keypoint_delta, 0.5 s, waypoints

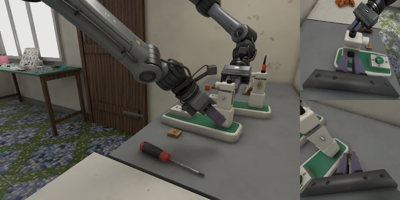R 204 231 491, 73 68 6, 14 -6 -99, 13. L 280 188 605, -48 62 -62, -79 0 61, 18. Base. Camera 1127, -1 32 95, 100 2 0

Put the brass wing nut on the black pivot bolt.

R494510479517452545524452573 L500500500507500495492500506 B500500500
